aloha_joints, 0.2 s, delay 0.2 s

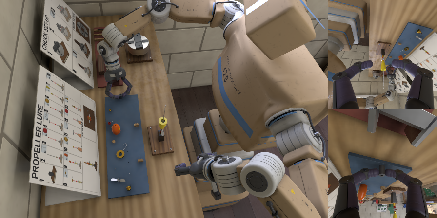R joints 97 17 -123 51 -51 48 -58, 500 -174 17, -12 46 -88, -97 -26 0, 11, tips 0 -15 130, 0 12 131. L joints 128 68 -94 131 -69 33 1, 317 240 215, 12 -49 -86, 97 24 0, 40, tips 0 29 130, 0 -28 130. Torso joints 445. Base. Camera 507 486 944, -17 -52 -84, -98 20 8
[2.227, 1.184, -1.643, 2.292, -1.206, 0.568, 0.023, 0.32, 0.000, 0.029, 0.130, 0.000, -0.028, 0.130, 1.694, 0.291, -2.146, 0.890, -0.893, 0.841, -1.006, 0.08, 0.000, -0.015, 0.130, 0.000, 0.012, 0.131, 0.445, 0.000, 0.000, 0.000]

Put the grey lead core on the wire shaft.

[2.227, 1.184, -1.643, 2.292, -1.206, 0.568, 0.024, 0.32, 0.000, 0.029, 0.130, 0.000, -0.029, 0.130, 1.717, 0.298, -2.141, 0.908, -0.908, 0.844, -1.002, 0.00, 0.000, -0.009, 0.126, 0.000, 0.005, 0.126, 0.445, 0.000, 0.000, 0.000]
